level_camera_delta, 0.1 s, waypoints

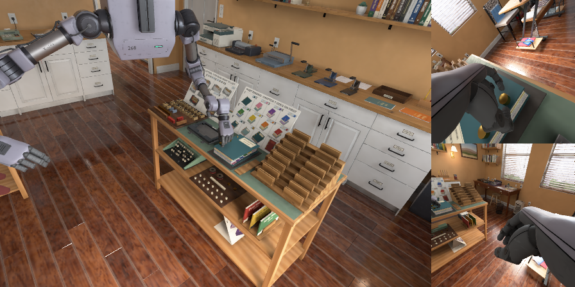R -528 560 649, 33 85 41, 90 -15 -41, 14, tips 15 32 125, 22 62 125, 5 61 126, -11 40 66, -27 37 60. L 103 811 1186, -1 100 1, -28 -1 96, 21, tips 16 -21 109, 23 -72 109, 5 -42 70, -11 -40 63, -27 -39 55. Base. Camera 867, 5 56 82, 100 -8 0

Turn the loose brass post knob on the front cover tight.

R500500500500499499501t500500500i500500500r500500499l500500500 L499500501501419499499t500499500i500501500m500499503r500500501l500501504 B500500500
